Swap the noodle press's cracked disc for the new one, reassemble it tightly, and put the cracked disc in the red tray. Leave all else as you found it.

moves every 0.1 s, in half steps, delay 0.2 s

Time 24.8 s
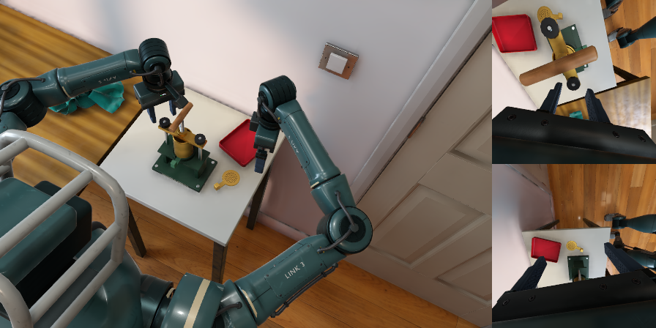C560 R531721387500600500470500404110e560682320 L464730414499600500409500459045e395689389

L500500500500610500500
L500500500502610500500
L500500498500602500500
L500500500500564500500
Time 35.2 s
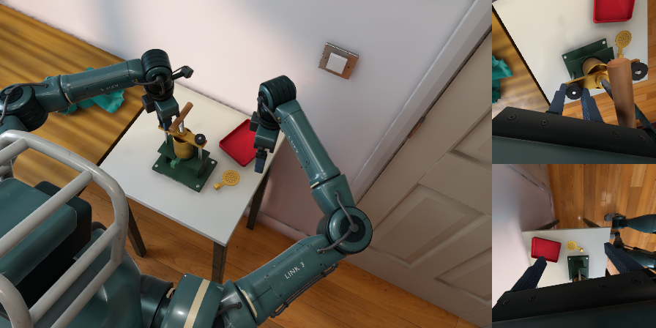C560 R531721387500600500470500404110e560682320 L464738414500600500559500420028e394693389

L500500502500392500500
L500500502500392500500
L500500502502392500500
L500500502500392500500
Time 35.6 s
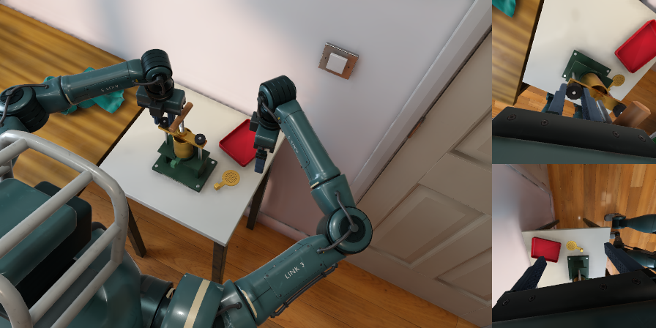C560 R531721387500600500470500404110e560682320 L464738414500600500599500488028e395694389

L500500502500390500500
L500500502500390500500
L498500502500392500500
L498500502500392500500e500514498
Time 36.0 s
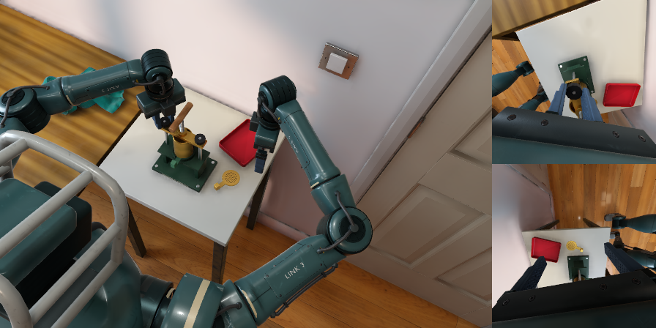C560 R531721387500600500470500404110e560682320 L464738414500600500576500565028e395695388

L498500502500400500500
L498500502500438500500
L498500500500478500500
hold
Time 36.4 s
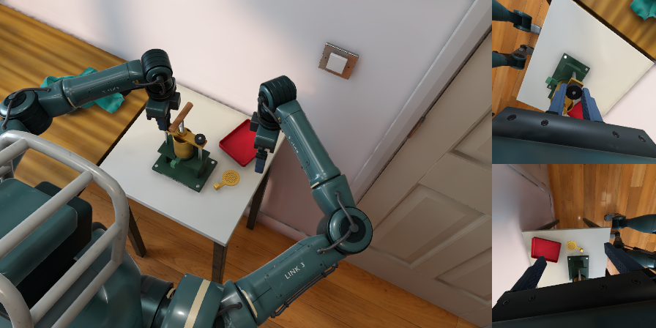C560 R531721387500600500470500404110e560683320 L465738414500600500508500600028e395697388

L498500500500500500500
hold
L498500500500500500510
hold
L498500500500506500500
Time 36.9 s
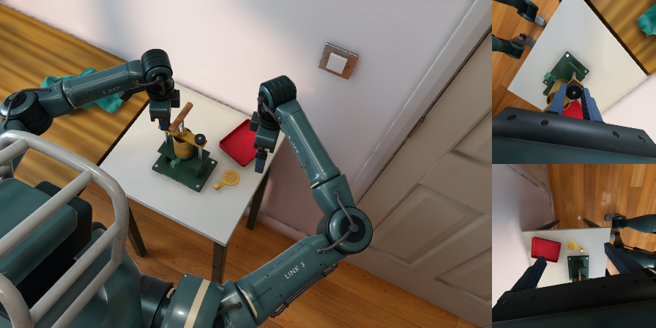C560 R531721387500600500470500404110e560682320 L465738414500600500497500600028e395697388

L500500500500544500500
L502500500500584500500
L500498500500604500500
L500498500502608500500
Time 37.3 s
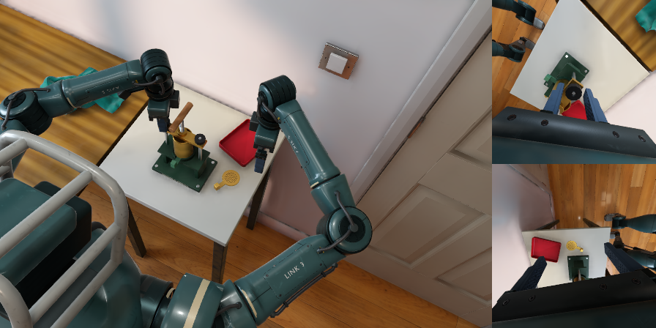C560 R531721387500600500470500404110e560682320 L464738414500600500510500599038e395697388

L500500500502608500500
L500502500500606500500
L500500500500606502500
L500500500500608502500
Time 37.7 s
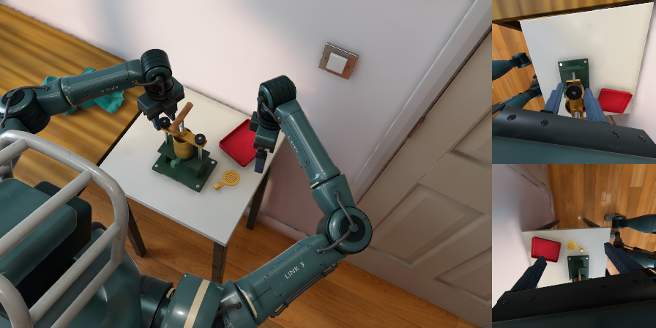C560 R531721387500600500470500404110e560683320 L464737414500600501579500562038e395695388

L502500500500608500500
L500500500500608500500
L500500500500608500500
L500500500500608500500
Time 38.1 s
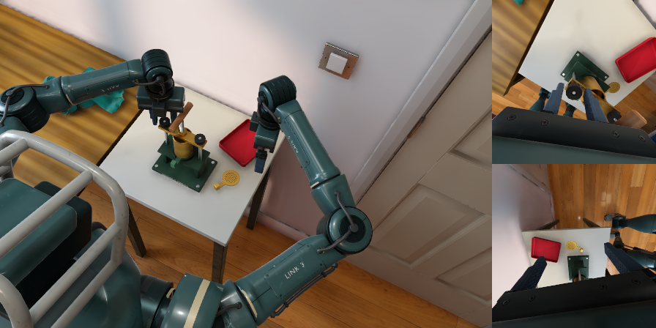C560 R531721387500600500470500404110e560683320 L464737414500600501599501486038e395694389

L500500500500606500500
L500498500500608500500
L500498500500608500500
L500500500500608500500
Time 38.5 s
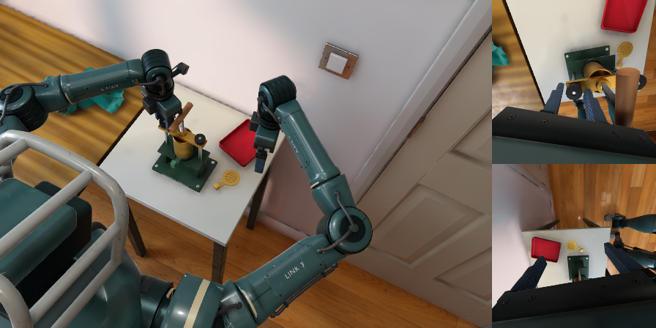C560 R531721387500600500470500404110e560683320 L464738414500600501558501418038e394692389

L500502500500608500500
L500500500500606500500
L500500500500606500500
L500500500500608502500
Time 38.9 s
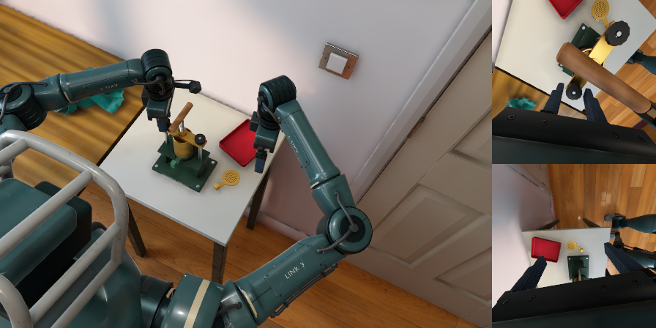C560 R531721387500600500470500404110e560683320 L464737414500600501480501402038e394691389

L500500500500608502500
L500500500500608500500
L500500500500608500500
L500500500500608500500
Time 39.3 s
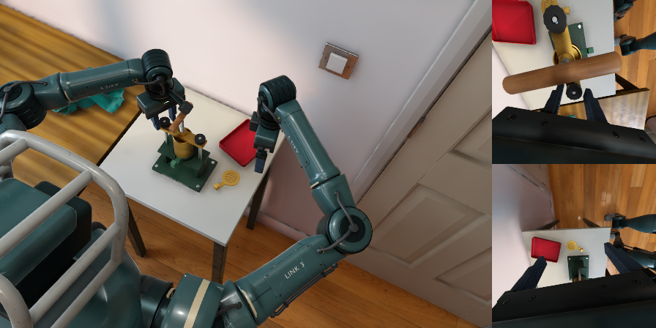C560 R531721387500600500470500404110e560683320 L464737414499600500415500447038e394690389

L500500500500608500500
L500500500500608500500
L500500500500606500500
L500500500500600500462
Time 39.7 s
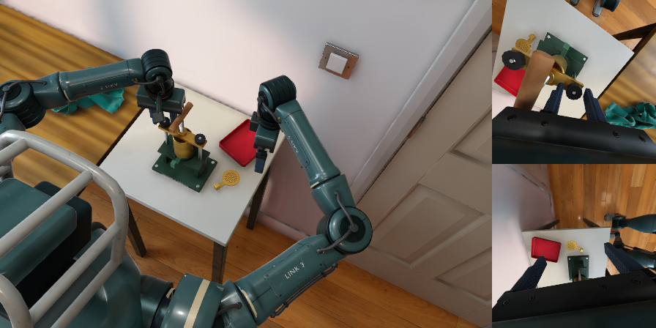C560 R531721387500600500470500404110e560683320 L464737414500600501403500526038e394690389

L500500500500568500500
L500500500500524500500
L500500500500464500500
L500500500500416500500
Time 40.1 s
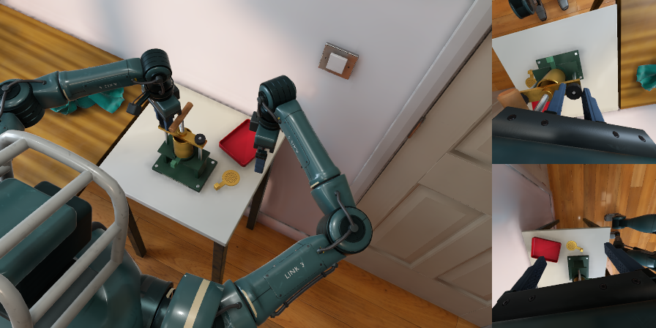C560 R531721387500600500470500404110e560683320 L464737414500600500442500581029e394689389

L500500500500396500500
L500500500500392500500
L500500500500392500500
L500500500500392500500
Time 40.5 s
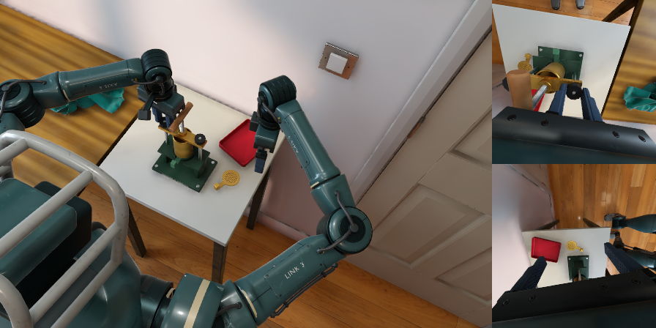C560 R531721387500600500470500404110e560683320 L464737414500600501410500544028e394689389

L500500500500390500500
L500500500500392500500
L500500500500392498500
L500500500500392498500e500512500
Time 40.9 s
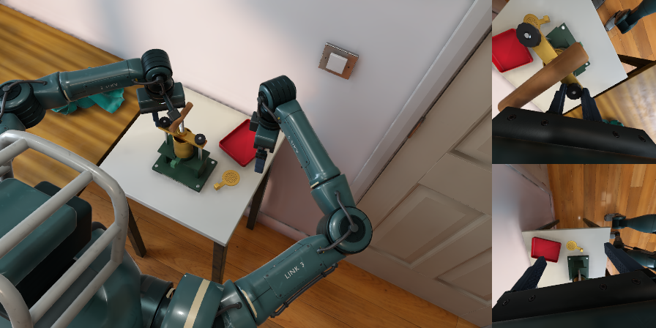C560 R531721387500600500470500404110e560683320 L464737414499600501407500464028e394690389

L500500500500392500500
L500500500500392498500
L500500500500392498500
L500500500500392500500
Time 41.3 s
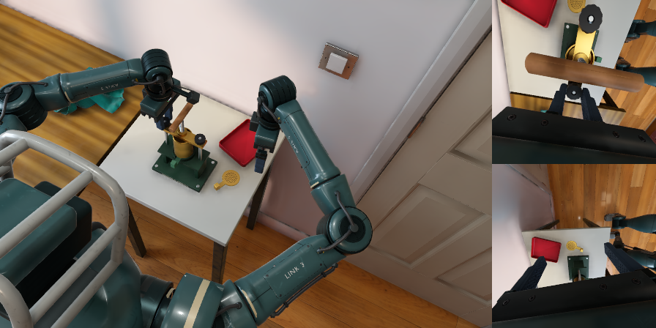C560 R531721387500600500470500404110e560683320 L464737414499600500462500407028e394691389

L500500500500392500500
L500500500500390500500
L500500500500392500500
L500500500500392500500
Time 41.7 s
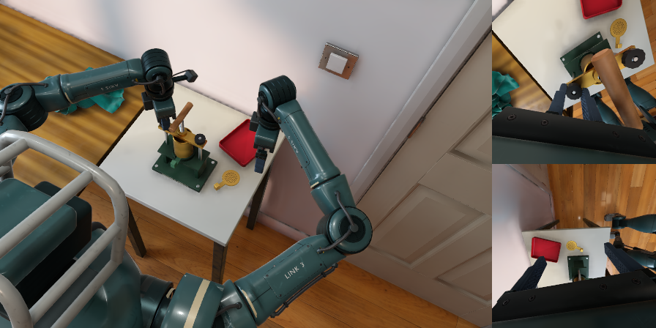C560 R531721387500600500470500404110e560683320 L464737414500600500542500409028e394692389

L500500500500392500500
L500500502500392500500
L500500502500392500500
L500500502500392500500
